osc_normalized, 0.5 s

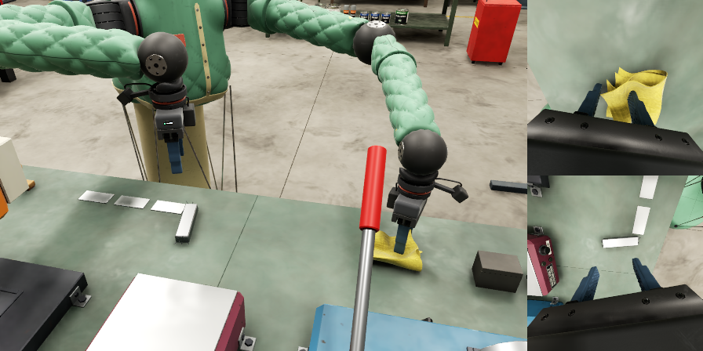R 744 -279 192, 0 0 -100, -91 42 0, 60. L 1039 93 15, 5 -8 -100, 48 -87 9, 47. Camera 1492 -519 636, -72 43 -54, 52 85 -2

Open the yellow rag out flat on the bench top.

[-0.002, 0.001, 0.002, 0.000, 0.000, 0.000, -0.09, 0.006, -0.009, 0.014, 0.134, 0.091, -0.002, 0.23]
